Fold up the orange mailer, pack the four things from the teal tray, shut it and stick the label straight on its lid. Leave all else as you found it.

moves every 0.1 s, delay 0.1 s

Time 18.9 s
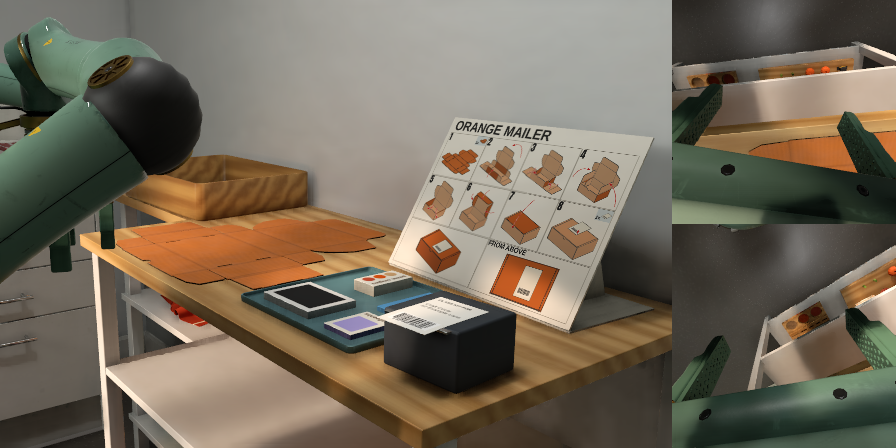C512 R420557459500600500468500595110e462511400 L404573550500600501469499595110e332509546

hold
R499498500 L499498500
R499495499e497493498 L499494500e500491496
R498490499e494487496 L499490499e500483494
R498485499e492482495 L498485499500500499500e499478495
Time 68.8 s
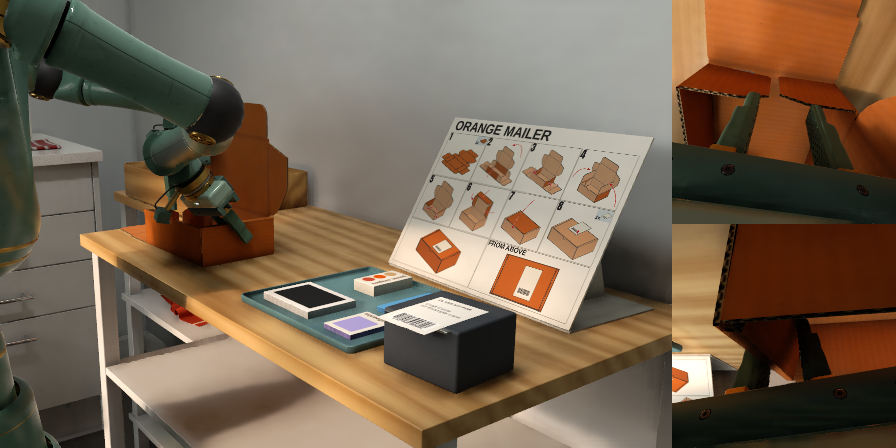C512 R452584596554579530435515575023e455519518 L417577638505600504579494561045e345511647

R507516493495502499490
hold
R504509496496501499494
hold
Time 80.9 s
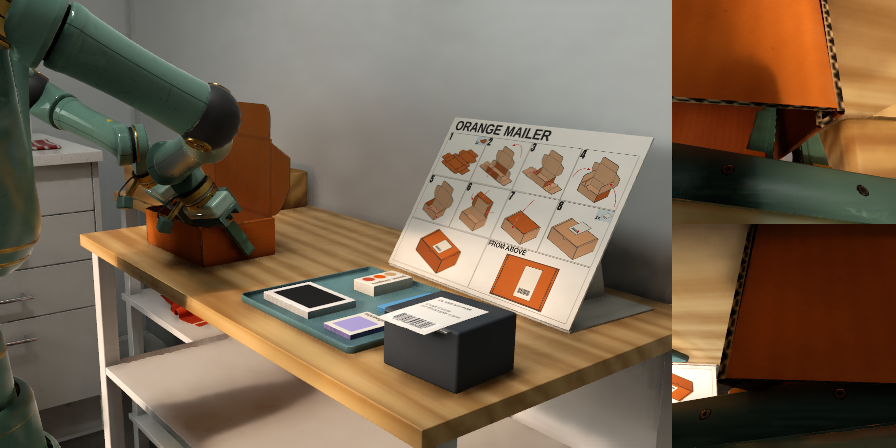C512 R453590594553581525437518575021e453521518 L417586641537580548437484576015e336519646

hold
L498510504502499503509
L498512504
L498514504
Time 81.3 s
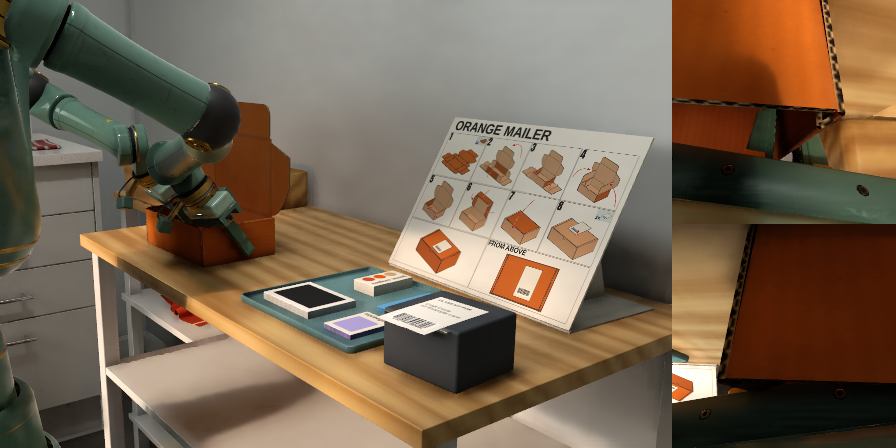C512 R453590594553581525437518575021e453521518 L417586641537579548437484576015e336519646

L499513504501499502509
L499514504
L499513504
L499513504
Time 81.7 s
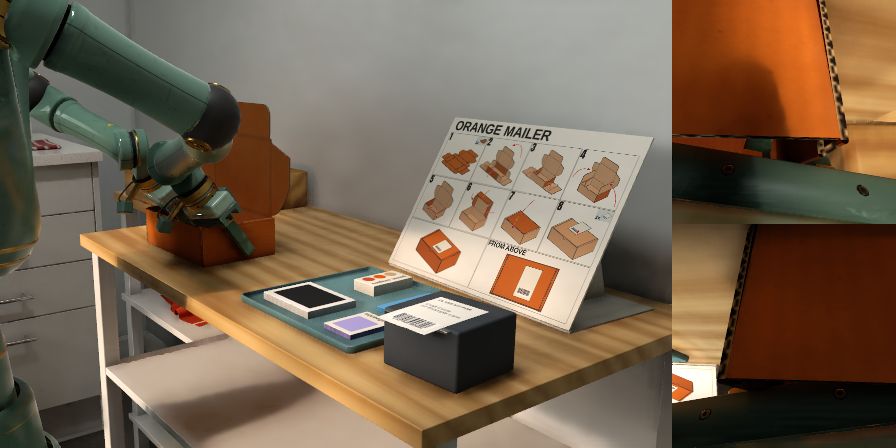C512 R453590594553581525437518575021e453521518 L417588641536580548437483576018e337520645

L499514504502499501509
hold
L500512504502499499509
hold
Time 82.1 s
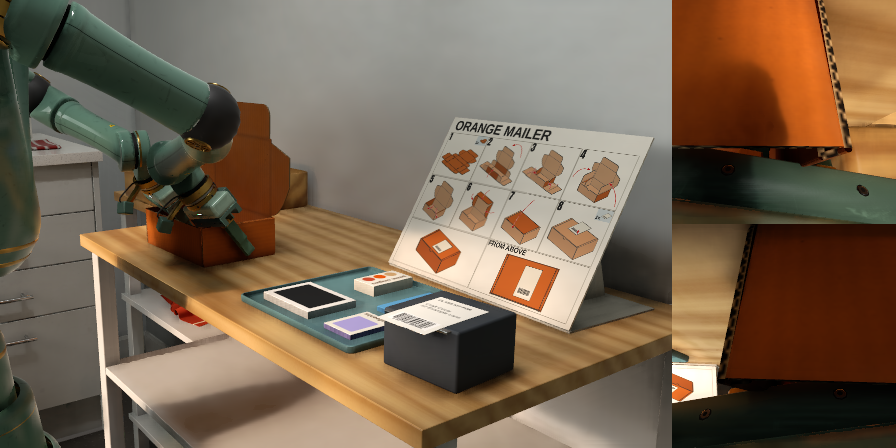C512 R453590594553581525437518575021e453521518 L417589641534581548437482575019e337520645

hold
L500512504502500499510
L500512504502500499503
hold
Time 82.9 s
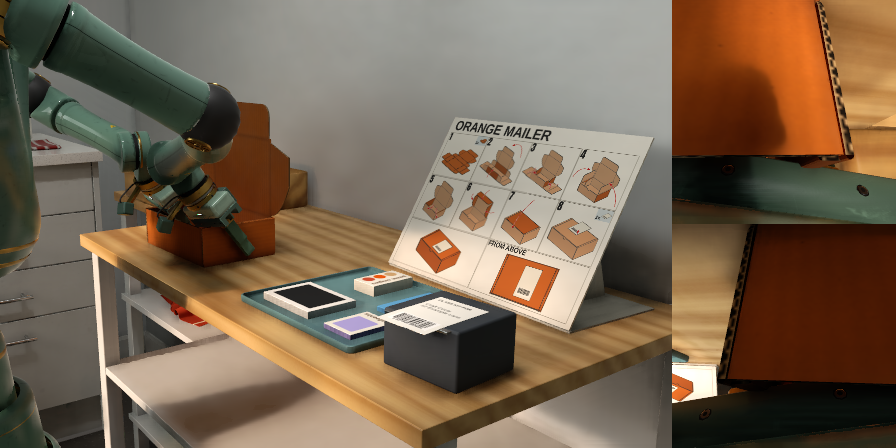C512 R453590594553581525437518575021e453521518 L417590641534581548437482575022e338520644

hold
hold
R503501502500499497512 L501500504502499498510
R502490504 L501487504
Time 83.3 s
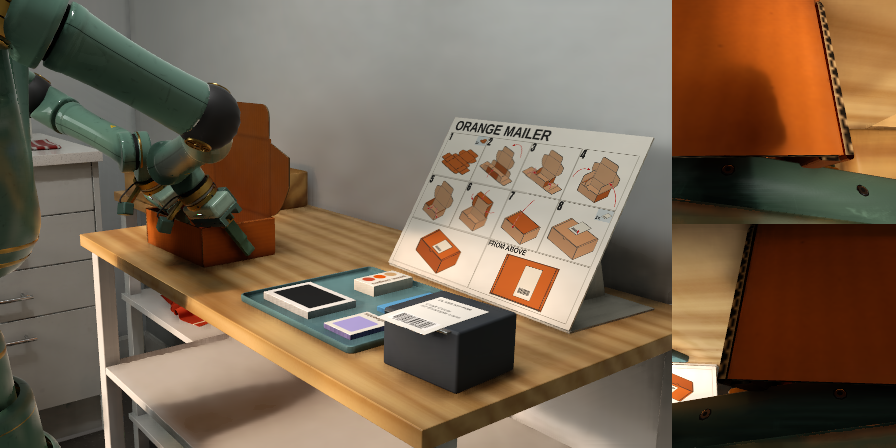C512 R453590594553581525437518575020e453521518 L417590641534581548437482575022e338520644

R502465504e509484500 L501466504503500498500e496485508
R502443500501498498513e517472496 L499448502501500499504e495475512
R505440486495487502500 L494442500494501500500e487469515
R511451471488475505513 L487445499485502501508e476466517
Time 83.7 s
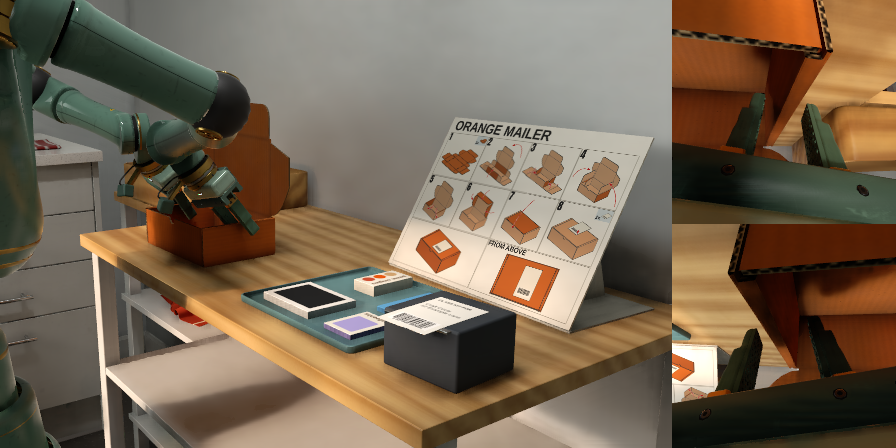C512 R454581595554580526436519574045e457515518 L417581642534580549436482575036e336515648

R518471456485468507500 L475452499475503502500e459463517
R522489446484466507514 L464458498468503503508
R524498441484465508500 L457461498464504502500
R525502441484466508513 L454463498463504502508
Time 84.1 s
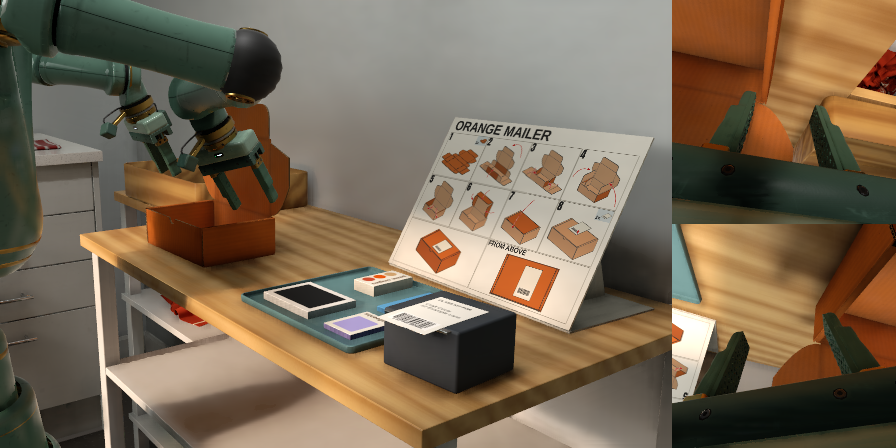C512 R461564578536589529410525536073e470502497 L407557642534592519439506579052e320500654

R528506441484466508500 L453463499462504502500
R530508441484465508514 L456464499464504502500
R531509440484465508500 L473475499477503501500
R531510440484466507509 L490489499490501500500
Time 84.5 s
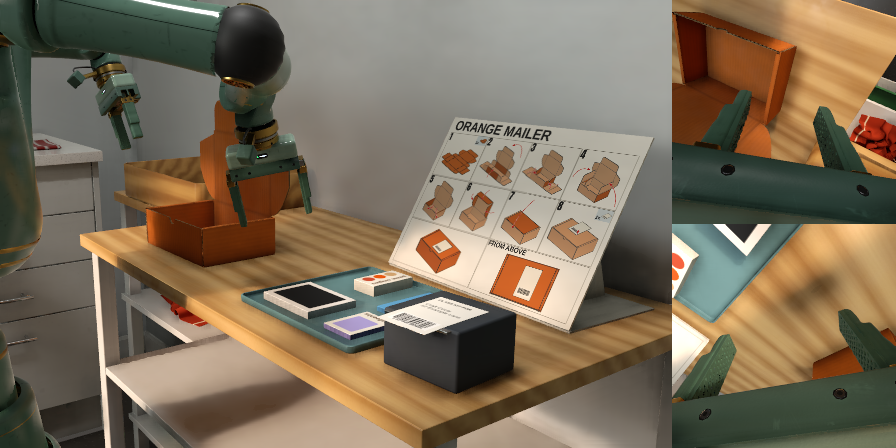C512 R473566554515597519403518483100e472497473 L388542640533589469443545569060e298490652

R533510440486470506500
R531509444488476505500
R519505465493487503500
R507502487
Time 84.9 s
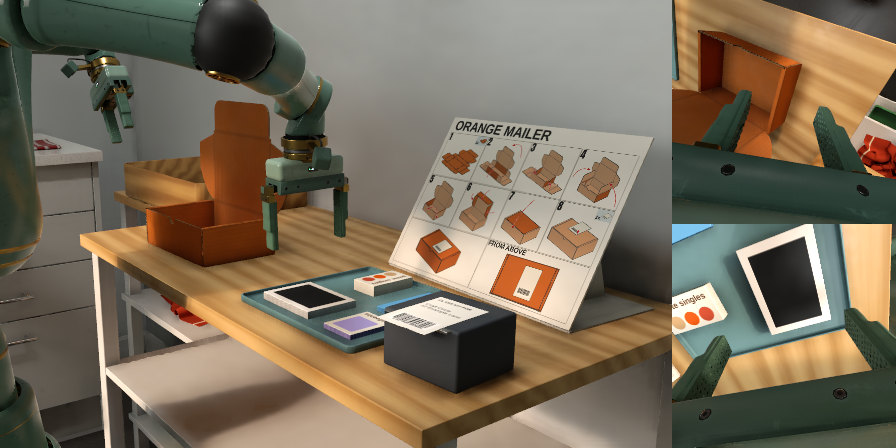C512 R487570530501600502419502441109e470495461 L385540640533586462444550565060e296490651

R501500499
R500500500500500500500
hold
hold
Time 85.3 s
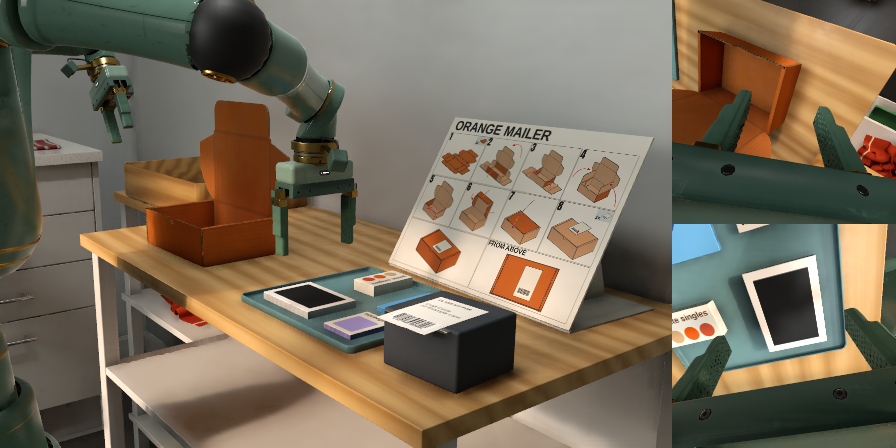C512 R489571527500600500422500438109e470495460 L385540640533586461444551565060e296490651

hold
hold
L499500499
L498499499
R499499499
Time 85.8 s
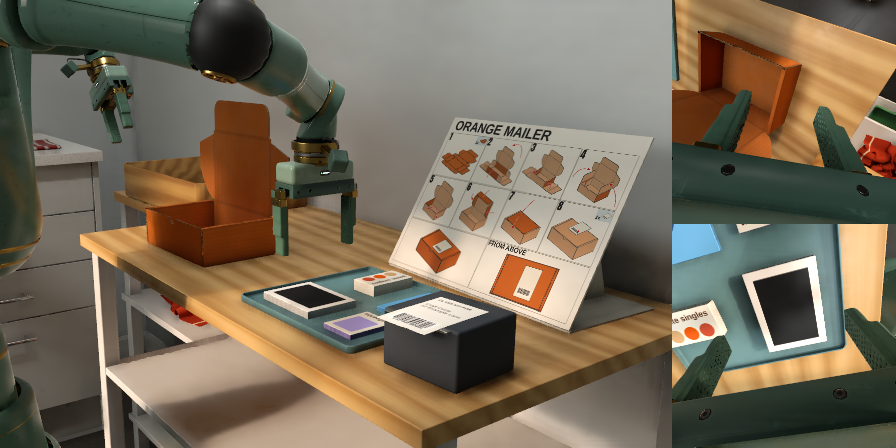C512 R489571527500600500422500438109e470495460 L385540640533586461444551565060e296490651

hold
hold
R500500500
R499508501500500500496
R496526504499499500500
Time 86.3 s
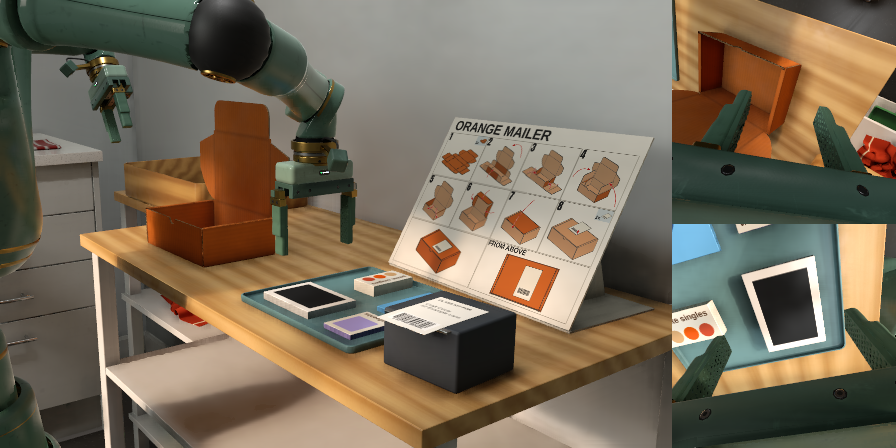C512 R489571527500600500422500438109e470495459 L385540640533586461444551565060e295489651

R493541506499499500497
R494544506500499500500
R496539503
R498529501
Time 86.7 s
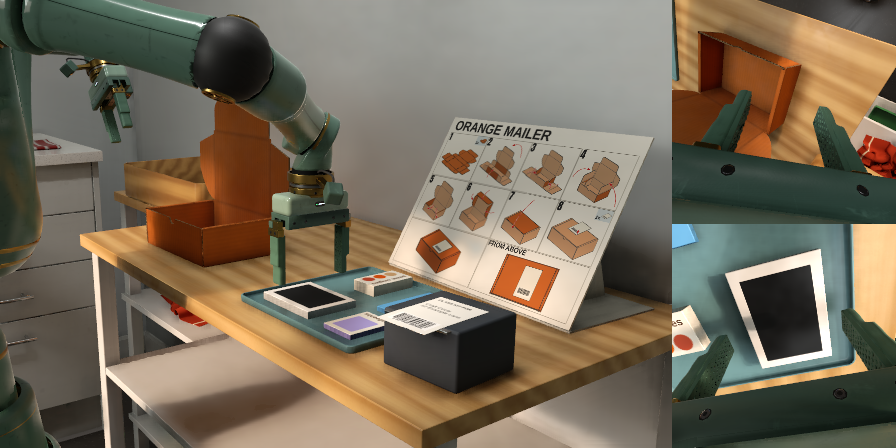C512 R487585529500600499422499437104e469502464 L385540640533586461444551565060e295489651

R499518500
R499508500
R500503499500500499495
hold
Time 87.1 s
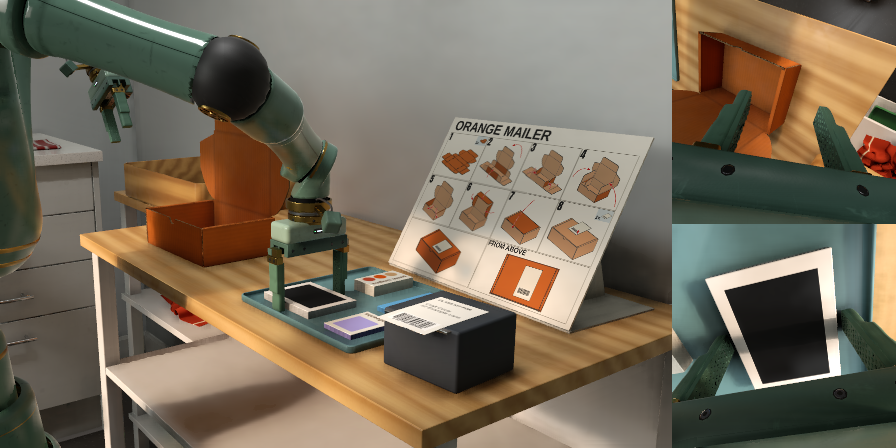C512 R487593529500600500423500437103e469506466 L385540640533586461444551565060e295489651

R500503499500500500495
hold
R500502499500500500495
hold
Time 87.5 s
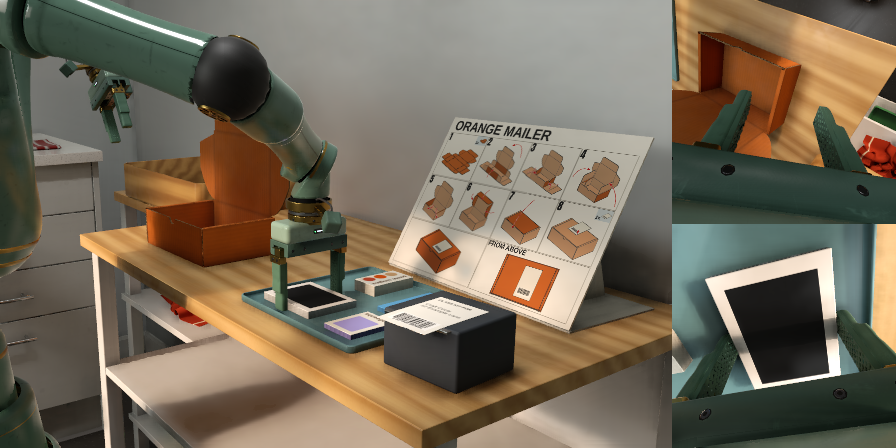C512 R487593529500600500423500437093e469506466 L385540640533586461444551565060e295489651

R499502499500500500495
hold
R499498499
R499487499e502490498
R500472500
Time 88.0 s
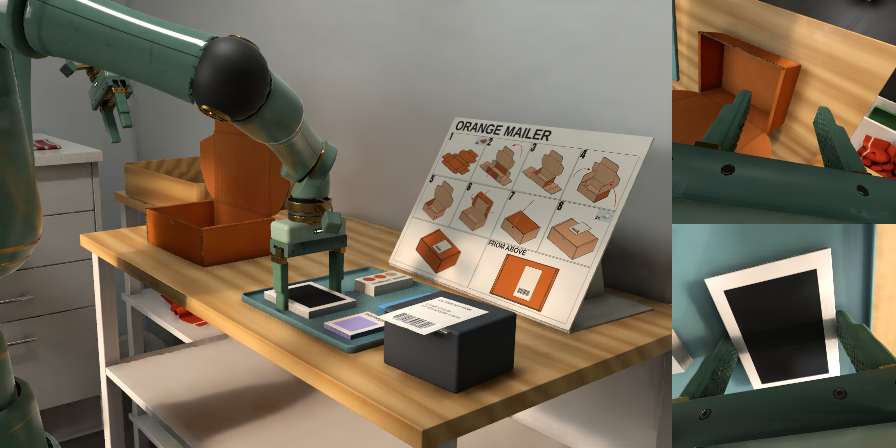C512 R486593529500600500423500437090e469506466 L385540640533586461444551565060e295489651

R499459501
R499461500
R500478500
hold
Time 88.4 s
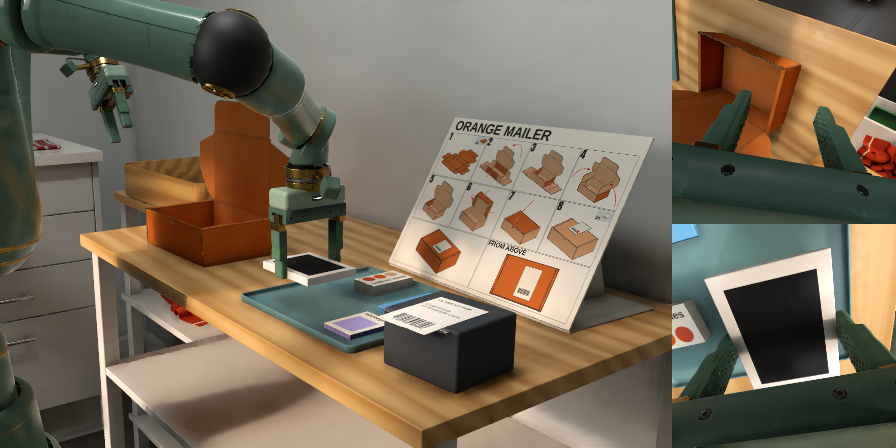C512 R486579529501600500423501437090e470499463 L385540640533586461444551565060e295489651

hold
hold
R487490521500508500500
R474481543500517500500
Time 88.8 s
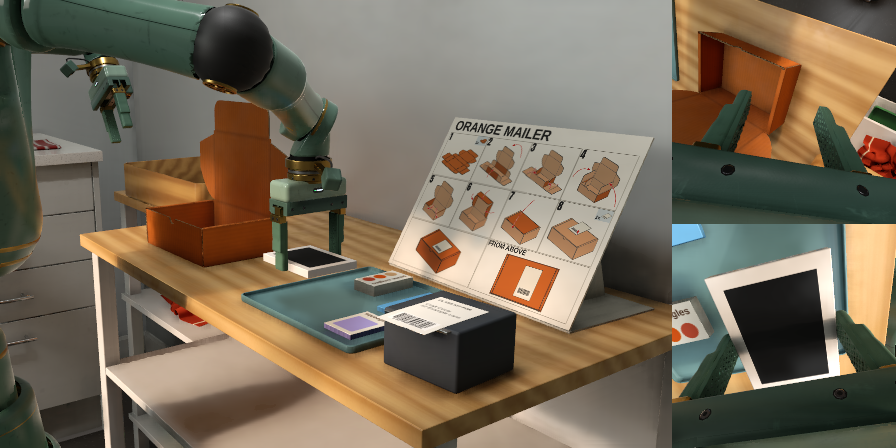C512 R487578529500600500423500437090e470498463 L385540640533586461444551565060e295489651

R469477553499526500500
R470479552500532500500
R470483551500534500500
R469488552500535500500
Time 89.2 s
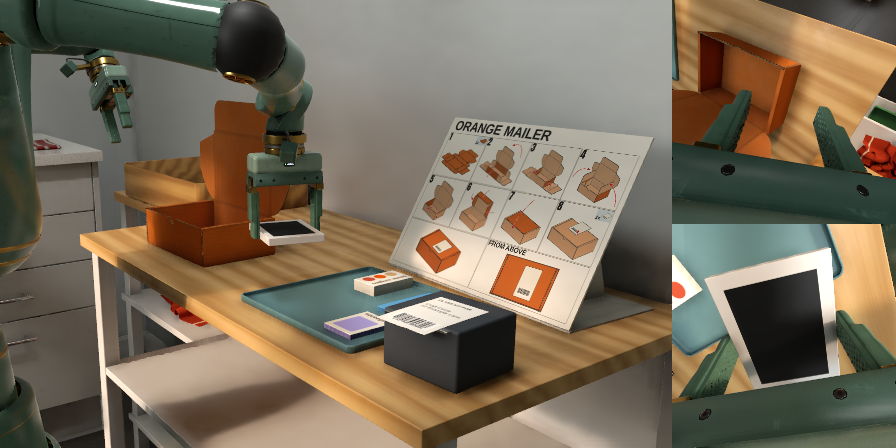C512 R476570546500600499408500461090e473495478 L385540640533586461444551565060e295489651

R469493554501536500500
R468497555501536500500e492493556
R468499554501535500500
R468499553500535499500
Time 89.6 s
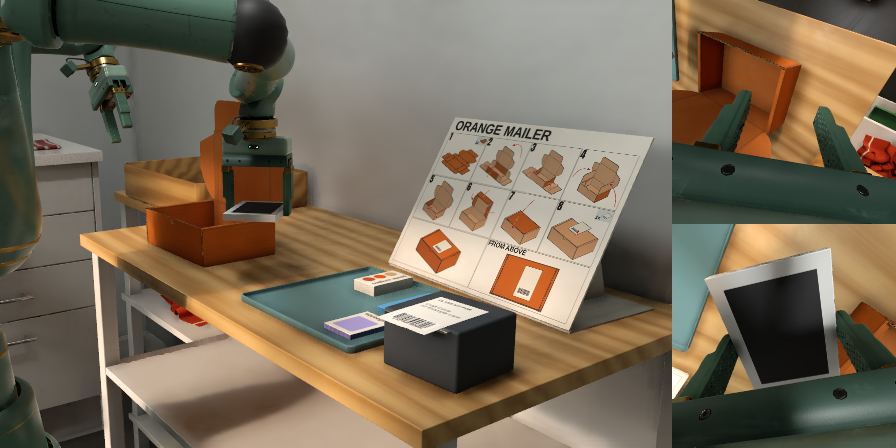C512 R461566571500600499402500519090e471492501 L385540640533586461444550565060e295489651

R468499553501536499500
R469500554501534499500
R469499555501527500500
R469502554501519500500
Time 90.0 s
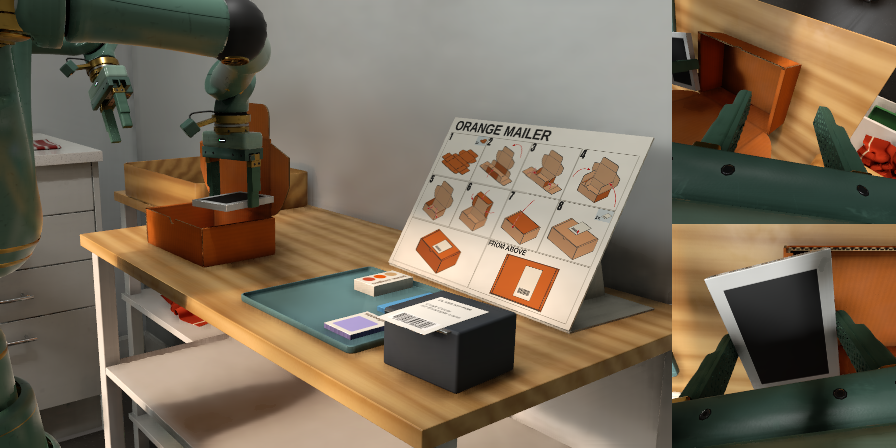C512 R447566593501600499423501564090e460491525 L385540640533586461444550565060e295489651

R473518546
R479536535502503499500
R490550519
R498555506
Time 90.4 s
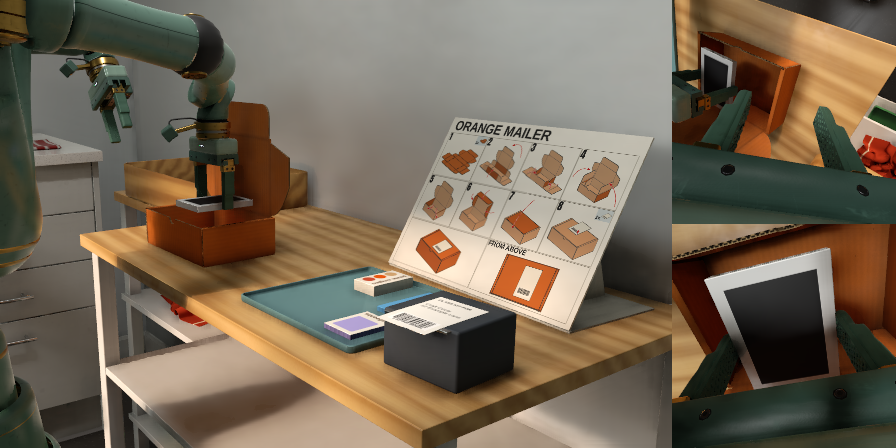C512 R435574612500600498436501577090e441498543 L385540640533586461444550565060e295489651

R502546499
R502531499
R501516499
R501506499500499500514
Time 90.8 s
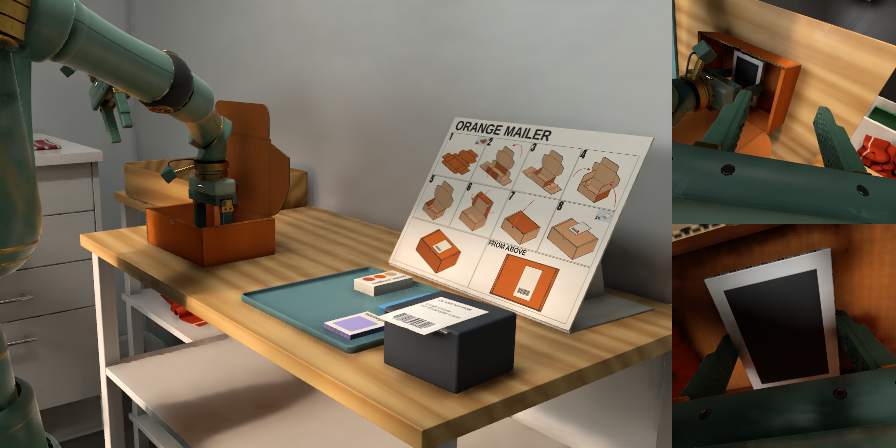C512 R434592614500600500436500577090e429510547 L385540640533586461444550565060e295489651

hold
hold
hold
hold
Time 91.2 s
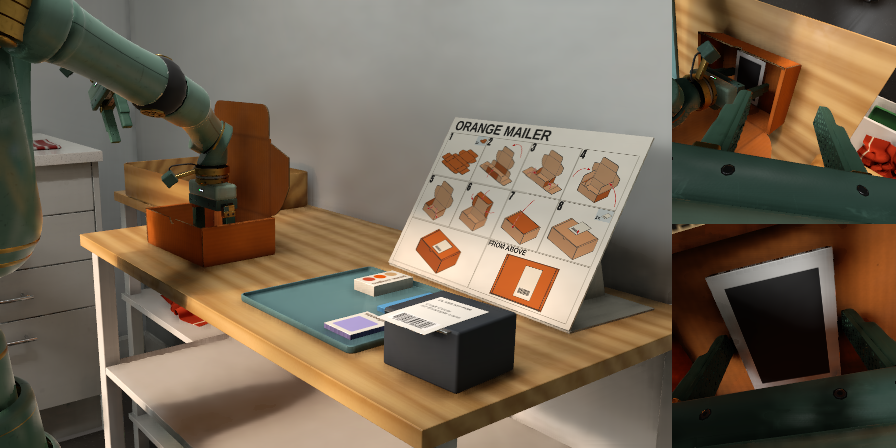C512 R434593614500600500436500577103e428511547 L385540640533586461444551565060e295489651

hold
R500480499
R500457498e534470491
R504441495
R508439488
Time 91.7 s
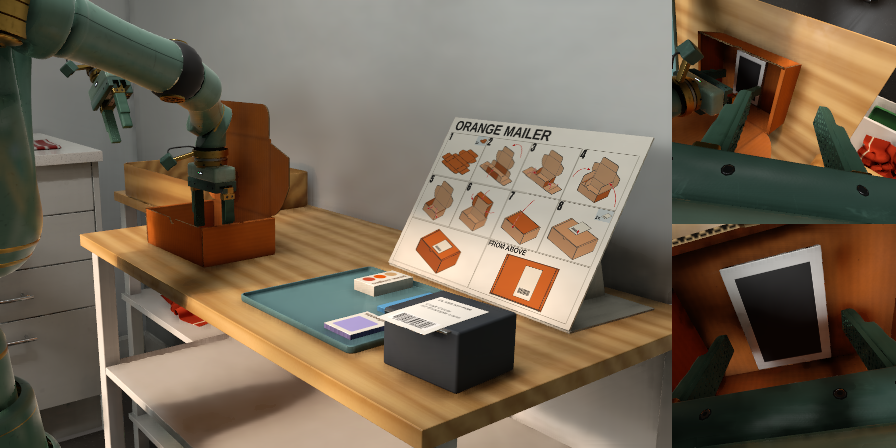C512 R434582614500600500436500577104e435506545 L385540640533586461444551565060e295489651

R520456471
R533478454
R541493445500500500500
R542497443500499499497e539489445
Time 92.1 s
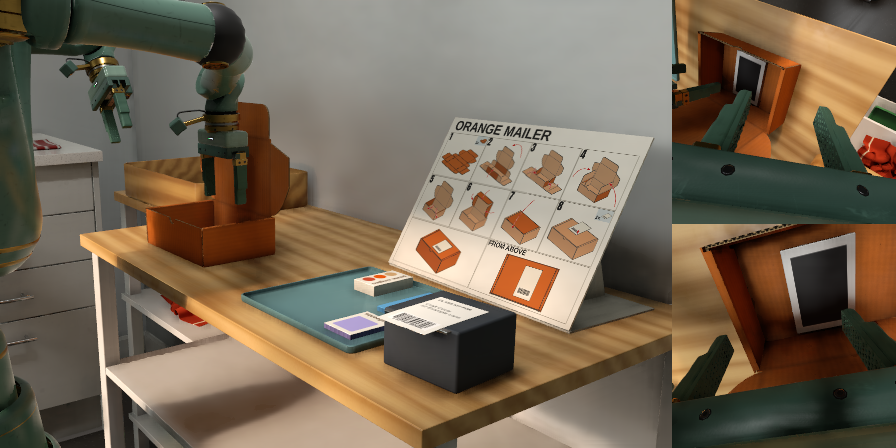C512 R444567601501600501436500576104e453493534 L385540640533586461444551565060e295489651

R542499442501499499500
R542499443501499498500
R542500443501499498500
R543500443501498498500
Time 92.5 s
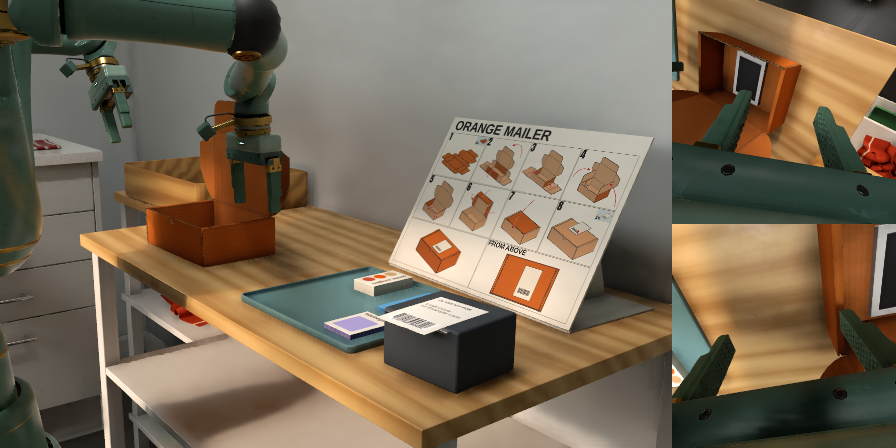C512 R463566578504600503434500576101e468489510 L385540640533586461444551565060e295489651

R543500443501498498500
R542500443501499497496
R542499443502499497500
R541499444502499498500
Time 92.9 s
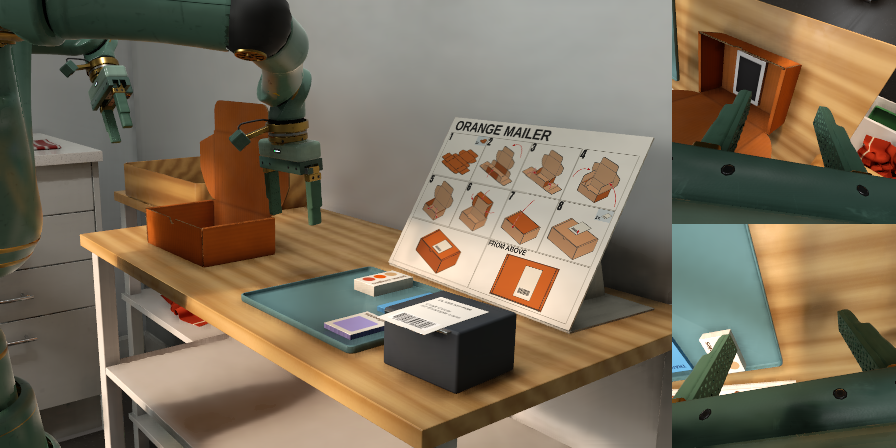C512 R479566558507600506433500574097e473489485 L385540640533586461444551565060e295489651

R543500446502498498500
R546502449502499497497e493499462
R551505454501499497500
R555506459501499497500
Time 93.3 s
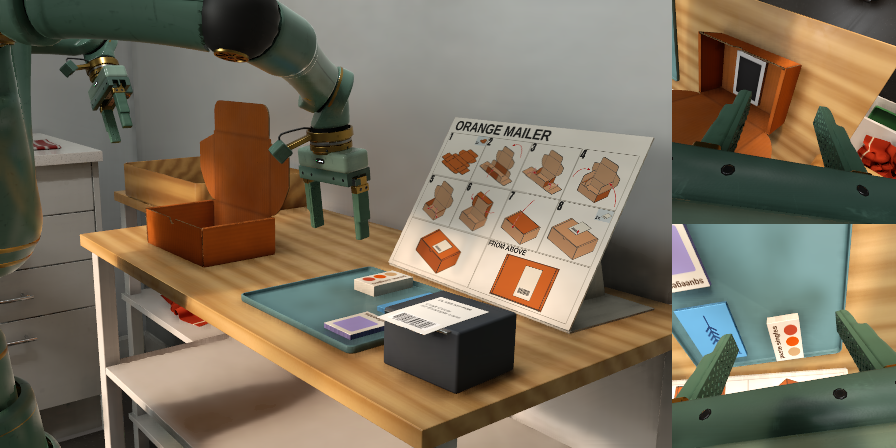C512 R498566536509599509431500573094e472489465 L385540640533586461444551565060e295489651

R557507462502499497500
R554507466
R534504478
R511501493
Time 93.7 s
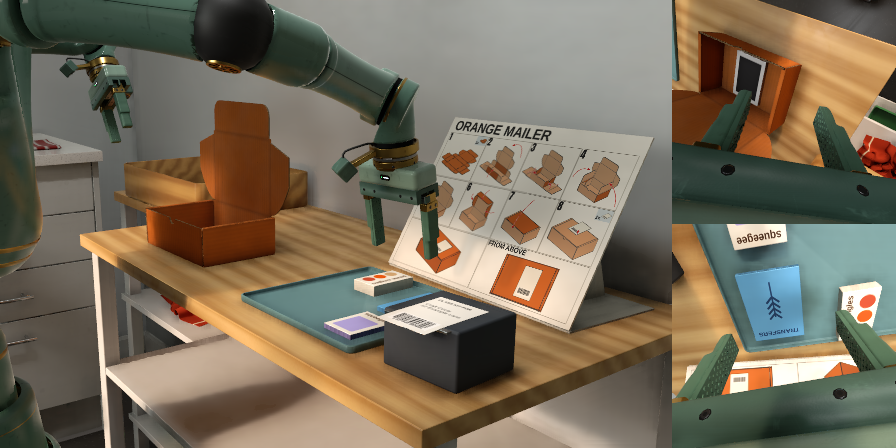C512 R524570519512599512430500572094e470492461 L385540640533586462444550565060e295489651

R501499500
hold
R501503501500500499503
R505519506500503499500
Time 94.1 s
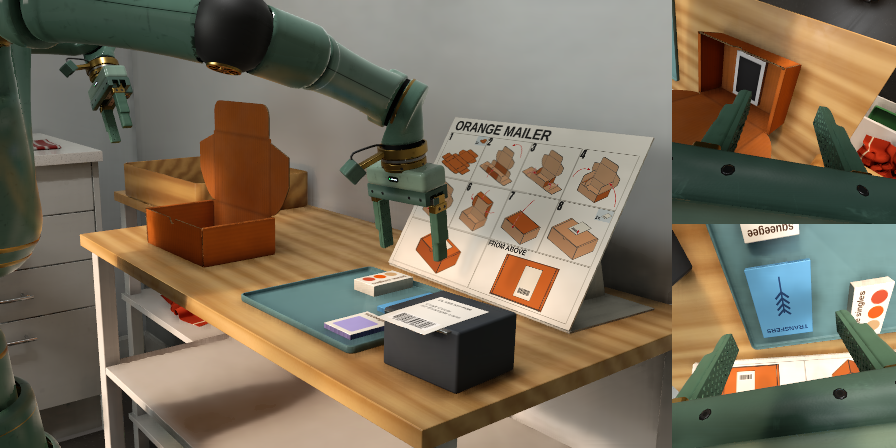C512 R525570518513599512430500572094e471493462 L385540640533586461444551565060e295489651

R509536510500507500500
R509543510500506500500
R507541507500504499500
R504531503
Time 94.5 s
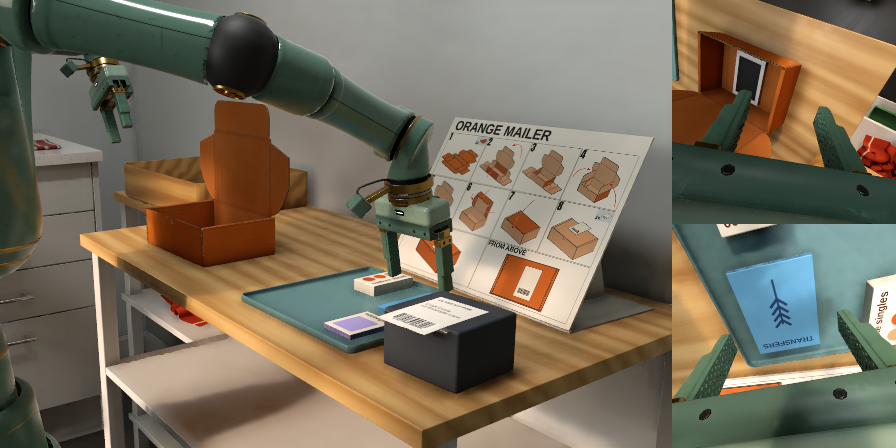C512 R528585522513599511436500577097e471500470 L385540640533586461444551565060e295489651

R501521501
R500511500
R500504501500500499495
R500500500
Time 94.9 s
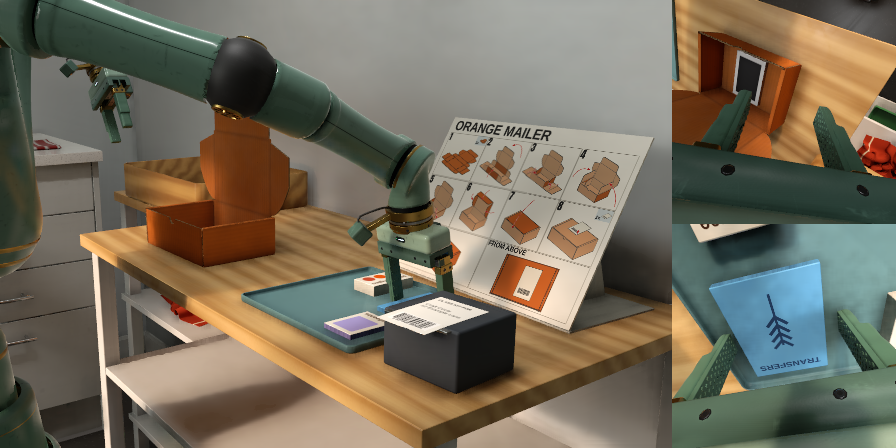C512 R529593522514598511437500577097e470506476 L385540640533586461444551565060e295489651

R500499500500500500495
hold
R500500500500500500495
hold
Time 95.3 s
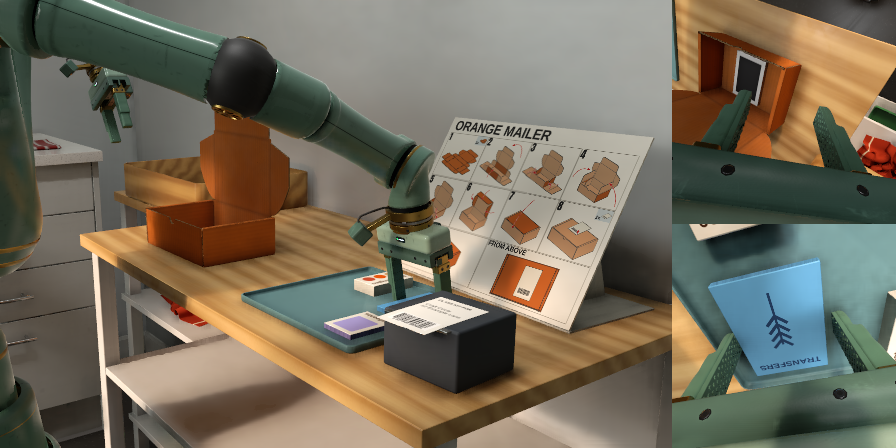C512 R529593523514598511436501577082e470506476 L385540640533586461444551565060e295489651

R499499499500500500495
hold
R500497500500500500495
R500488500e503489496
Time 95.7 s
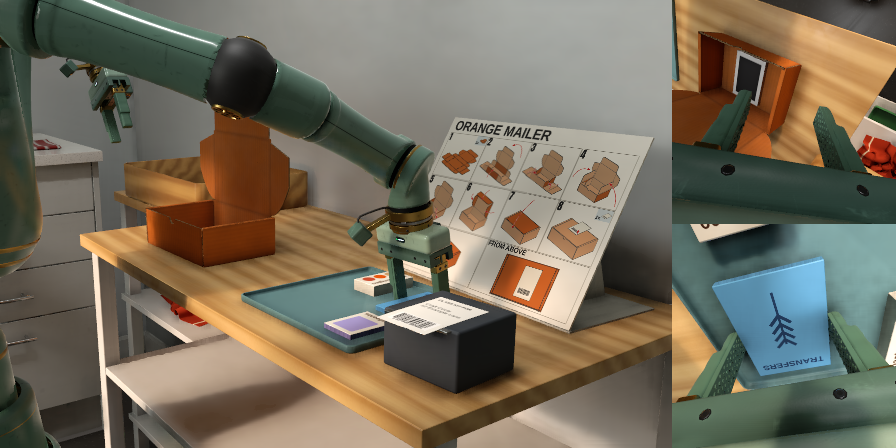C512 R529593522514598511436501577079e470506476 L385540640533586461444551565060e295489651

R499475500
R499463500500500500505
R499460500
R499473500
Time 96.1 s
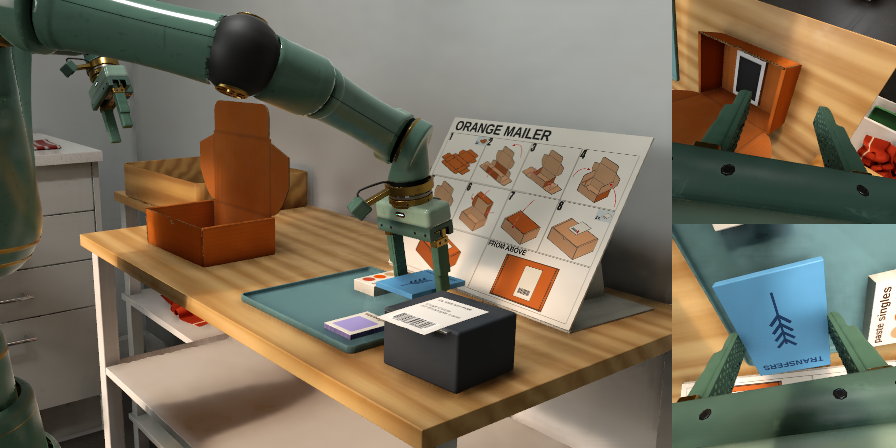C512 R529581522515598511436501577078e471500472 L385540640533586461444551565060e295489651

R499489500
hold
hold
R476492510
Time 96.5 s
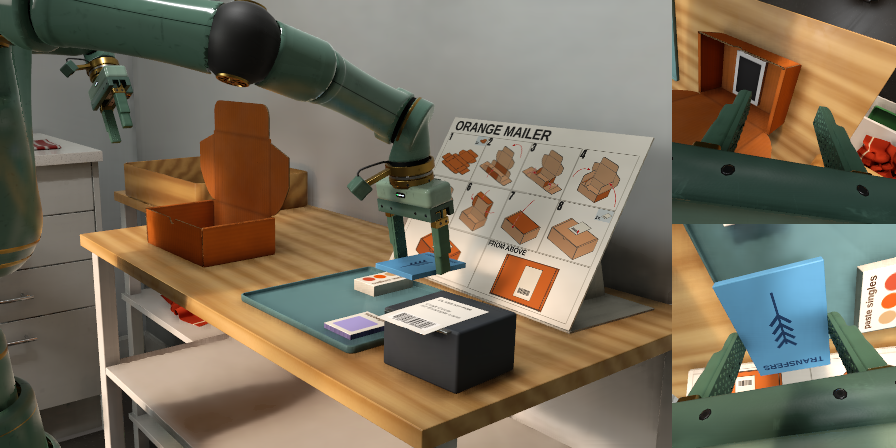C512 R529576522514598511436501577078e472496470 L385540640533586461444551565060e295489651

R452484521
R442480525500500501500
R442481526
R445484531e502488504
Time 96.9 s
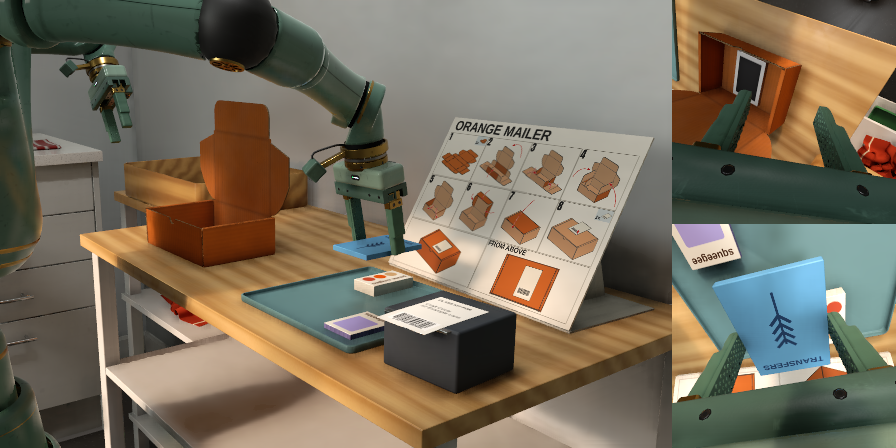C512 R510570530515598511437501577078e471492463 L385540640533586461444551565060e295489651

R448488537
R452493545
R456498550
R459500552500499500500
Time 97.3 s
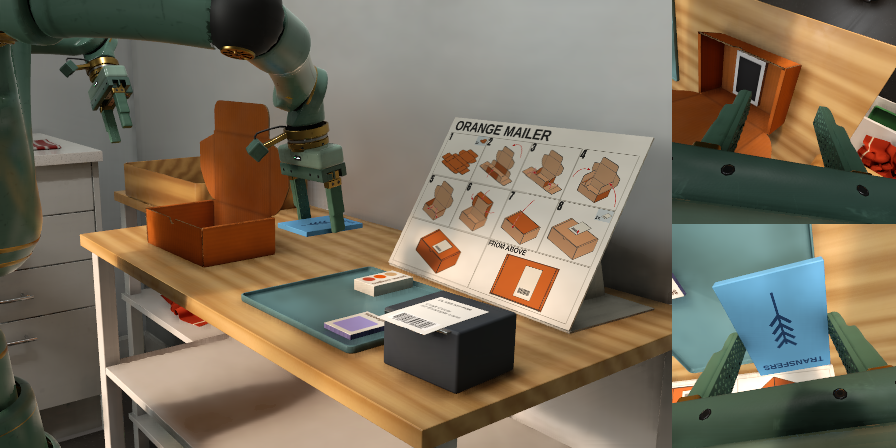C512 R489566546514598511437501577078e473489469 L385540640533586461444551565060e295489651

R459500552
R460499552
R460499553e494499556
R460500553e490499556
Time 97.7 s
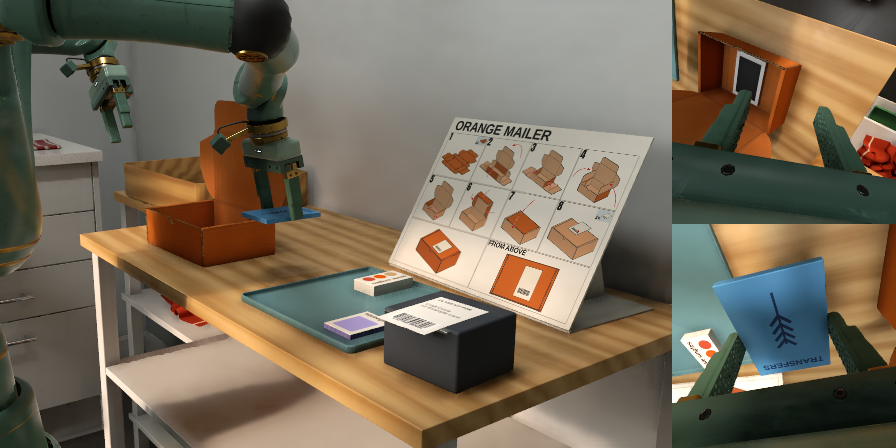C512 R471566568514598510436501577078e473490490 L385540640533586462444550565060e295489651

R460500552
R460500551
R459499552
R459499553
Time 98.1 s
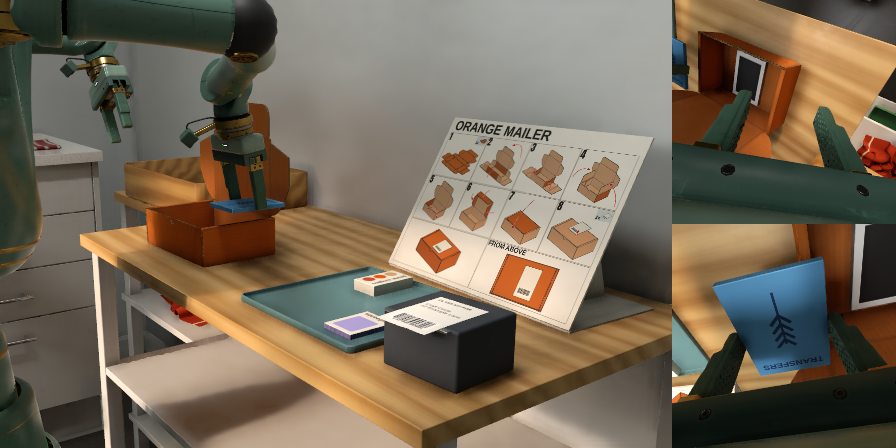C512 R453566590514598510436501577078e466490514 L385540640533586461444550565060e295489651

R460501551
R464512547
R471526539
R484542523
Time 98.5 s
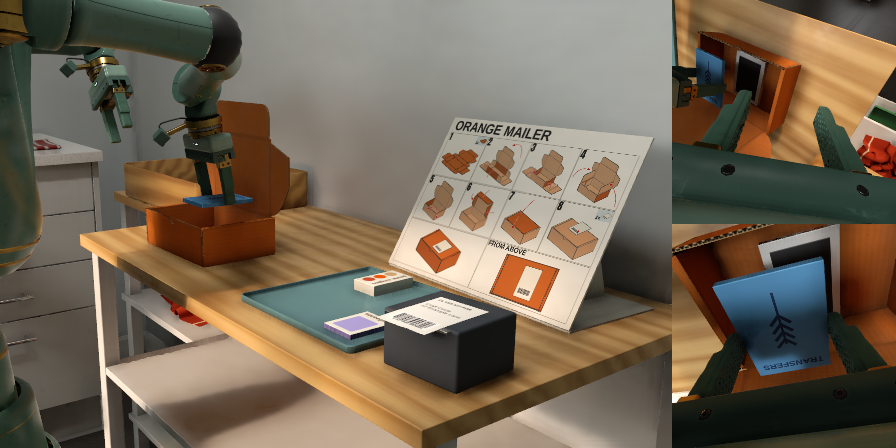C512 R437570610514599510436501577078e451494535 L385540640533586461444550565060e295489651

R495551508
R501544500
R502531499501499499500
R502516499
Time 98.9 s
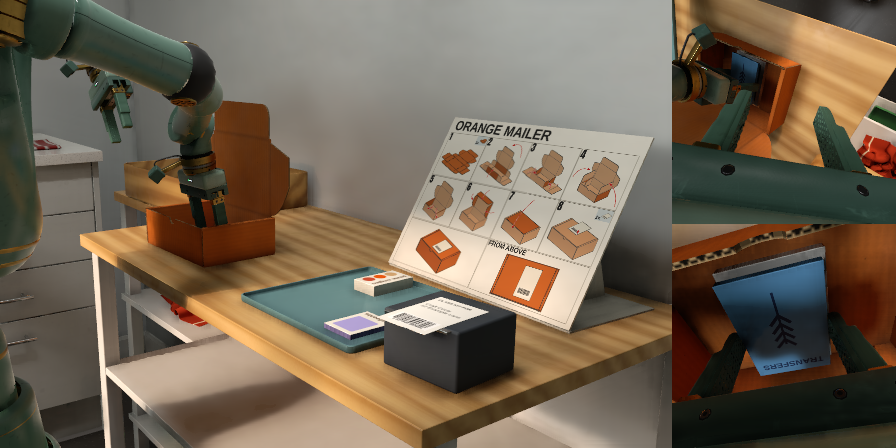C512 R433588614513599511436501577078e440507541 L385540640533586461444550565060e295489651

R501506499500500500515
R501504498500500500500
L500500500
hold
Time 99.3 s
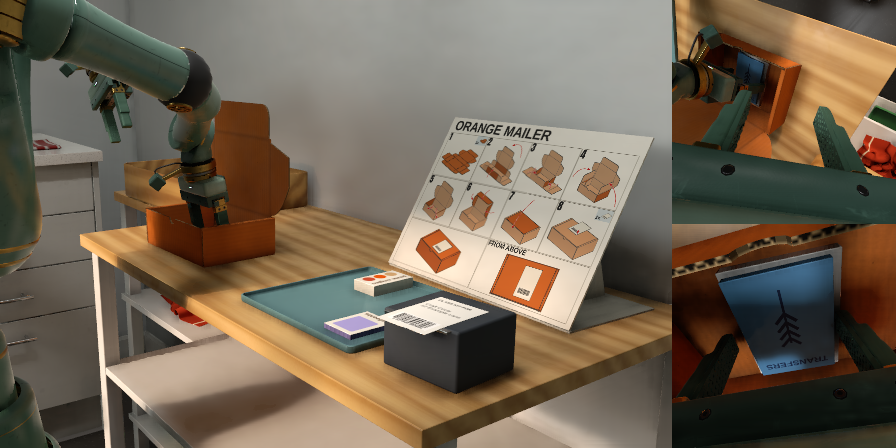C512 R434590614513598512436500577093e439509541 L385540640533586461444551565060e295489651

hold
hold
R500481499e507485501
R501459498e516471498
R506445492e524463491
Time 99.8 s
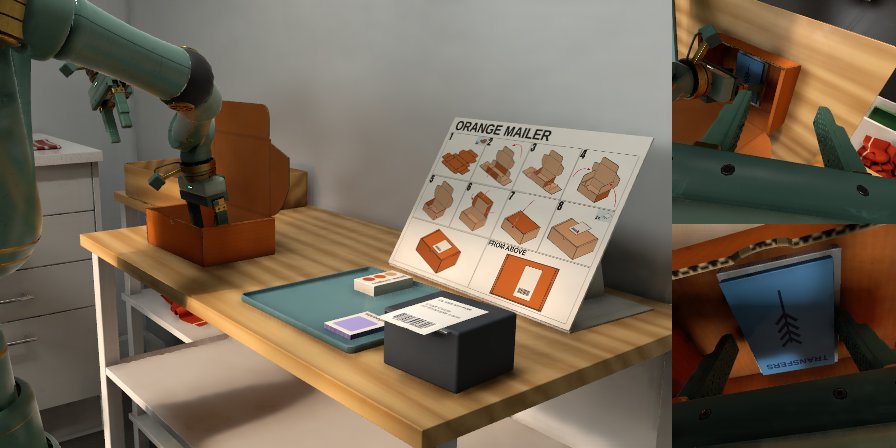C512 R433587614513598512436500577093e440507541 L385540640533586461444551565060e295489651

R510445481e529463483
R521462464e537471468
R531484450e540483455
R537496441498501502500
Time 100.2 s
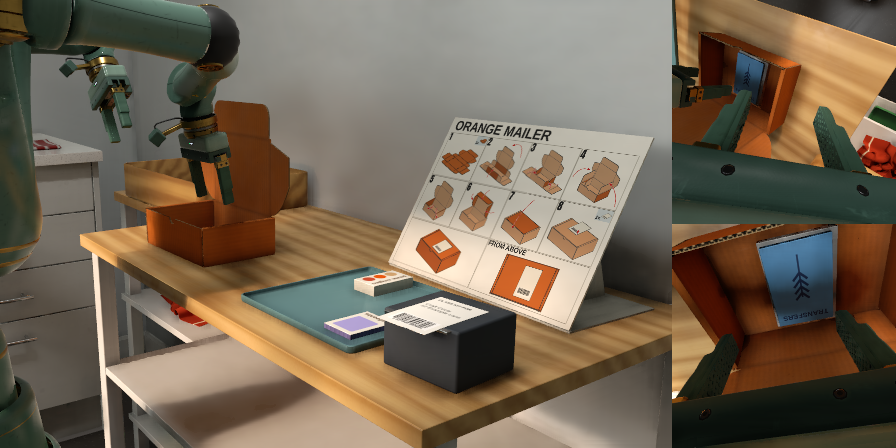C512 R438567607515598512435500576093e453492534 L385540640533586461444551565060e295489651

R537499439498501503496
R535499440498500503500
R535499440497500503500
R535500440497501503500
